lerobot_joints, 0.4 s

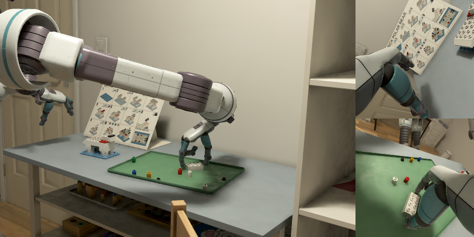R joints 84 65 -68 73 112 -96 -121, 618 -537 35, 0 0 -100, -58 82 0, 50, tips 22 10 153, 21 106 155, 8 54 93. L joints 76 52 -67 129 13 -74 40, 680 148 142, 40 26 -88, -84 48 -24, 119, tips 22 14 152, 30 -130 154, 6 -130 154. Torso joints 432. Camera -1048 -1081 567, 92 34 -20, 35 -94 3
{"right_j1.pos": 83.7, "right_j2.pos": 65.0, "right_j3.pos": -68.3, "right_j4.pos": 72.7, "right_j5.pos": 111.7, "right_j6.pos": -96.0, "right_j7.pos": -121.1, "right_grip.pos": 42, "right_thumb_x.pos": 21.5, "right_thumb_y.pos": 9.6, "right_thumb_z.pos": 153.1, "right_index_x.pos": 21.3, "right_index_y.pos": 106.1, "right_index_z.pos": 154.6, "right_middle_x.pos": 8.3, "right_middle_y.pos": 54.4, "right_middle_z.pos": 93.4, "left_j1.pos": 76.5, "left_j2.pos": 51.9, "left_j3.pos": -66.9, "left_j4.pos": 129.2, "left_j5.pos": 12.5, "left_j6.pos": -73.5, "left_j7.pos": 39.8, "left_grip.pos": 100, "left_thumb_x.pos": 21.6, "left_thumb_y.pos": 13.5, "left_thumb_z.pos": 151.9, "left_index_x.pos": 29.9, "left_index_y.pos": -129.7, "left_index_z.pos": 153.6, "left_middle_x.pos": 5.8, "left_middle_y.pos": -130.2, "left_middle_z.pos": 154.5, "t1.pos": 432.2}

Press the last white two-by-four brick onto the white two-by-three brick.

{"right_j1.pos": 83.2, "right_j2.pos": 64.6, "right_j3.pos": -68.3, "right_j4.pos": 72.2, "right_j5.pos": 111.4, "right_j6.pos": -95.6, "right_j7.pos": -121.5, "right_grip.pos": 41, "right_thumb_x.pos": 21.5, "right_thumb_y.pos": 11.6, "right_thumb_z.pos": 153.1, "right_index_x.pos": 21.3, "right_index_y.pos": 104.1, "right_index_z.pos": 154.6, "right_middle_x.pos": 8.3, "right_middle_y.pos": 54.4, "right_middle_z.pos": 93.5, "left_j1.pos": 76.5, "left_j2.pos": 51.9, "left_j3.pos": -66.9, "left_j4.pos": 129.1, "left_j5.pos": 12.5, "left_j6.pos": -73.5, "left_j7.pos": 39.8, "left_grip.pos": 100, "left_thumb_x.pos": 21.6, "left_thumb_y.pos": 13.5, "left_thumb_z.pos": 151.9, "left_index_x.pos": 29.9, "left_index_y.pos": -129.7, "left_index_z.pos": 153.6, "left_middle_x.pos": 5.8, "left_middle_y.pos": -130.2, "left_middle_z.pos": 154.5, "t1.pos": 432.2}
